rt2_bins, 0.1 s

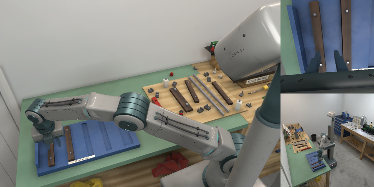R 467 566 71, 14 -1 -99, -8 -100 -1, 33. Camera -251 472 846, 72 -30 -63, -40 -92 -1

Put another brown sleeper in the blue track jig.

0 131 109 130 128 129 127 175
